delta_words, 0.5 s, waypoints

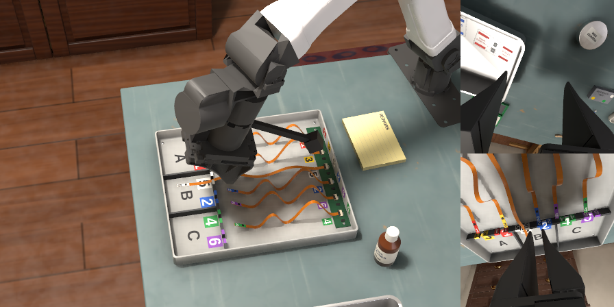R 5 958 672, -33 94 -6, 17 0 -99, 13. L 245 897 235, 2 100 2, 38 1 -92, 75. Camera 1014, 0 80 60, 100 0 0

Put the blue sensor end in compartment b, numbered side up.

R right 8 down 7 tipaway 0 L right 0
